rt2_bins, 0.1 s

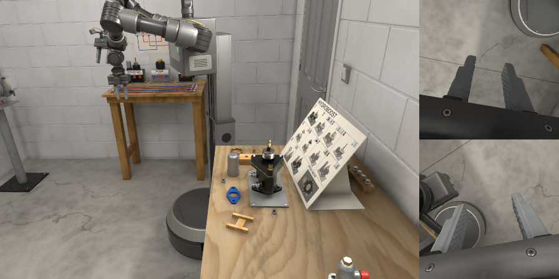R 506 -139 385, 28 32 -90, 76 -65 0, 56. L 437 -28 203, 0 0 -100, -92 39 0, 34. Base. Camera 469 1608 630, -28 -87 -41, -95 32 -3

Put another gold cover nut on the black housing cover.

0 128 128 128 128 128 129 126 128 128 128 128 128 128 177 124 128 127
